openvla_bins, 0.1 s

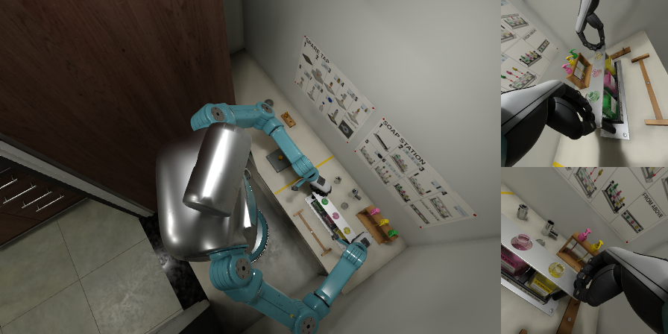R 453 319 1134, 4 33 94, 86 -49 13, 16, tips 14 32 124, 24 63 125, 6 62 124. L 310 111 1213, 5 35 94, -93 -32 17, 17, tips 15 -31 124, 24 -63 124, 6 -63 125. Base. Camera 2169, -2 -34 -94

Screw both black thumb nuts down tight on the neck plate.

128 128 128 130 139 158 3 128 127 128 128 128 128 128 129 128 128 128 128 129 140 159 5 128 129 129 128 128 128 128 128 128 128 128 128
